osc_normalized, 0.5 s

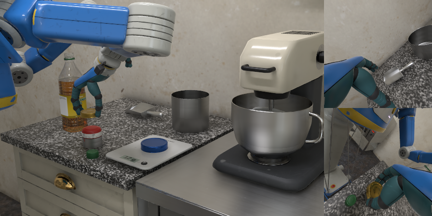R 329 -159 133, 0 0 -100, -19 98 0, 51, tips 16 12 125, 21 77 125, 4 79 125. L 614 3 207, 0 0 -100, -100 0 0, 96, tips 15 12 123, 21 -106 124, 4 -106 125. Camera -417 -1071 466, 74 62 -27, 64 -77 -2

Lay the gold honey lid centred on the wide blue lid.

[0.361, -0.576, 0.193, 0.003, -0.007, 0.047, 0.24, 0.000, 0.000, 0.000, 0.000, 0.000, 0.000, 0.000, 0.000, 0.000, 0.000, 0.001, 0.000, 0.000, 0.000, 0.000, -1.00, 0.000, 0.000, 0.000, 0.000, 0.000, 0.000, 0.000, 0.000, 0.000]
